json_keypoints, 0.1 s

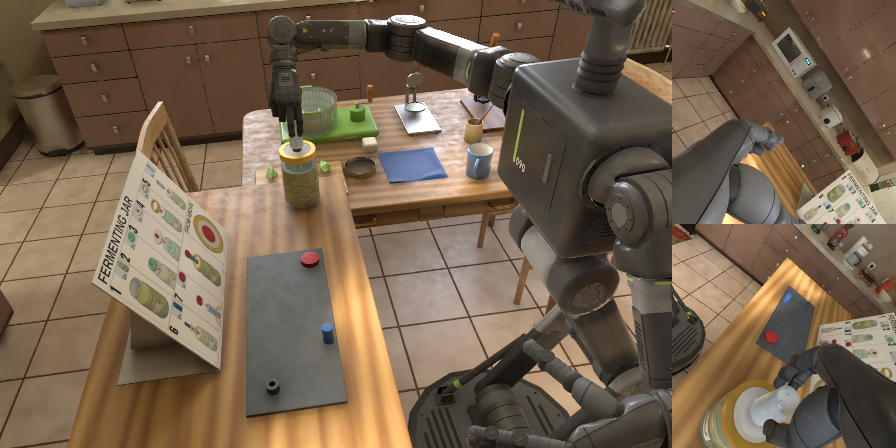R 464 -437 1117, 2 0 -100, 8 100 0, 35, tips 16 21 124, 25 70 126, 5 72 126, -10 43 56, -22 42 51. L 317 442 1239, 63 -77 -9, -75 -64 19, 96, tips 15 12 123, 21 -106 124, 4 -106 125, -13 -107 122, -28 -104 102. Base. Camera 521 725 1718, -10 -78 -62, -99 16 -5
{"right": {"points": [461.8, -437.4, 1236.6, 461.5, -464.4, 1116.5, 465.6, -409.8, 1116.7], "thumb": [16.2, 21.3, 124.4], "index": [24.5, 70.5, 125.9], "middle": [5.4, 71.8, 125.6], "ring": [-9.9, 43.3, 55.9], "little": [-21.8, 41.7, 51.2]}, "left": {"points": [241.1, 533.9, 1249.8, 273.8, 404.7, 1250.1, 360.4, 478.7, 1228.0], "thumb": [15.0, 12.0, 123.1], "index": [21.1, -105.6, 124.2], "middle": [4.0, -106.2, 125.3], "ring": [-12.6, -106.9, 121.5], "little": [-28.2, -104.4, 102.2]}, "base": [0.0, 0.0, 0.000]}

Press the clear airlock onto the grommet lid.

{"right": {"points": [461.7, -437.2, 1236.5, 460.9, -472.4, 1116.4, 466.2, -401.5, 1116.6], "thumb": [15.7, 14.8, 123.9], "index": [24.5, 79.0, 125.5], "middle": [5.9, 80.3, 125.2], "ring": [-9.9, 41.6, 60.8], "little": [-20.8, 39.5, 55.4]}, "left": {"points": [241.0, 533.9, 1249.7, 273.7, 404.7, 1250.1, 360.3, 478.6, 1228.0]}, "base": [0.1, -0.2, 0.000]}
